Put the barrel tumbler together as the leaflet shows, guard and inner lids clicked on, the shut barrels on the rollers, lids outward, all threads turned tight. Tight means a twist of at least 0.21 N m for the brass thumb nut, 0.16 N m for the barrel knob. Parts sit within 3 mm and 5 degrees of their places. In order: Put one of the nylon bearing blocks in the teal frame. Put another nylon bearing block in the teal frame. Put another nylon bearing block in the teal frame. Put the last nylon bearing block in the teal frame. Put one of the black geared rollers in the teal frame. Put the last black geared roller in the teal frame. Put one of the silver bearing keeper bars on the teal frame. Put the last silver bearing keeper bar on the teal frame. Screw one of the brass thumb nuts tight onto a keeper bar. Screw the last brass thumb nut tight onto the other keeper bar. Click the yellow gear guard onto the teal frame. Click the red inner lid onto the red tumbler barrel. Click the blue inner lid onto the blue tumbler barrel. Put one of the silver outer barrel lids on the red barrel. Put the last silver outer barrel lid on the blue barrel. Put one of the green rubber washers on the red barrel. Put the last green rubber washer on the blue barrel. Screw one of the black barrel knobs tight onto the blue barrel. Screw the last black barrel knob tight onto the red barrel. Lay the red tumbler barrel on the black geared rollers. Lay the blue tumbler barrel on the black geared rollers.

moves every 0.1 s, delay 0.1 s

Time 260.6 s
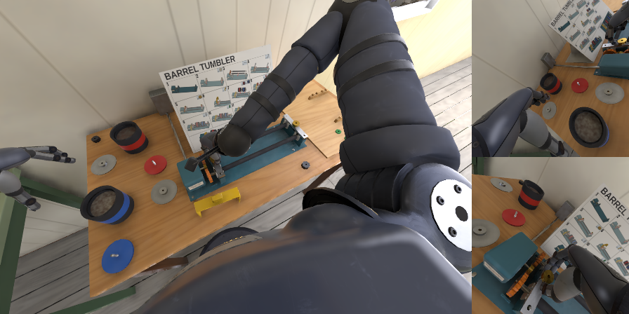C559 R483617323500600500440500580024t516526624i524564626m506565625r490540566l478539560e556529343 L394587289500600500491500400096t515512623i521394624m504394625r487393622l472396602e371551188

R501500500500501500500t500507499i499496499m500498499
R501500500500510500500t501519495i499491497m500494497r500500497l500500498
R500500500500522500500t502526492i498487496m499491495l501500497
R500500500500528500500t501520494i498489496m499492496r500500497e468506500
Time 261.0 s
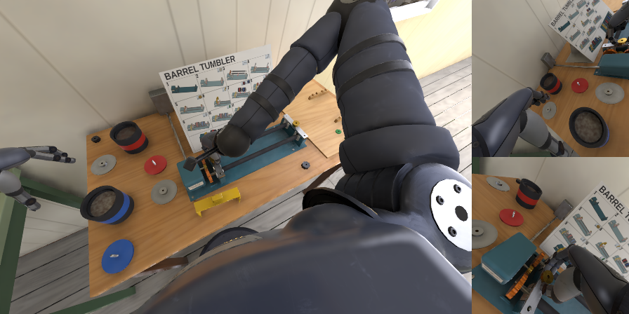C559 R483617323500600500445500584021t516527624i524562626m507563625r490540565l478539559e554530343 L393587289500600500491500400096t515512623i521394624m504394625r487393622l472396602e371551188

R500500500500530500500t503520494i498489496m499491497r500500497l501501497
R500500501500531500500t506522493i498488496m500490496r500500497
R501500501500530500500t509526491i498488496m500488495r500500497l500500498
R501500500500530499500t512528490i497488496m499486494r500501497l500500498e475509498
